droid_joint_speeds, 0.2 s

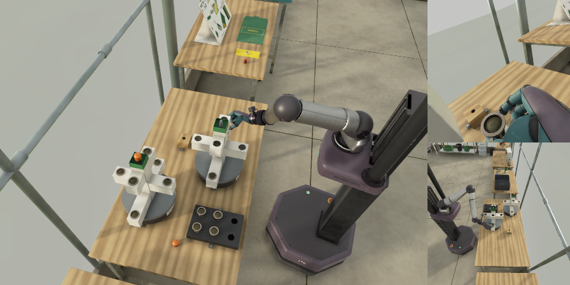R joints -32 68 -42 113 -11 -56 111, 620 15 205, 56 57 -60, 71 -70 -1, 16, tips 16 25 124, 15 67 125, 7 45 63, -10 43 56, -22 42 51. Torso joints 707. Base. Camera 270 1004 1359, 24 -58 -78, -91 -41 2

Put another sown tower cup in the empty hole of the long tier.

[0.06, 0.21, 0.11, -0.11, 0.16, -0.08, -0.07, 0.99, 0.000, 0.000, 0.000, 0.000, 0.000, 0.000, 0.000, 0.000, 0.000, 0.000, 0.000, 0.000, 0.000, 0.000, 0.000, 0.000, 0.000, 0.000, 0.00]
